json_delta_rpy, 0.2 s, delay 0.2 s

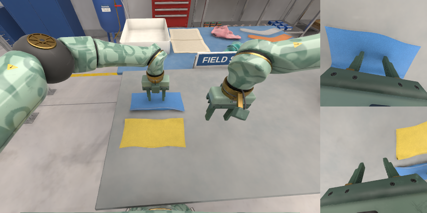R 406 -198 104, 0 0 -100, 0 100 0, 54. L 568 17 20, 0 -1 -100, 0 -100 1, 54. Base. Head 0 52. Camera 162 0 467, 62 0 -78, 0 -100 0

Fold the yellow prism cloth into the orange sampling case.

{"left": {"position": {"x": 0.3, "y": 0.0, "z": -4.0}}}
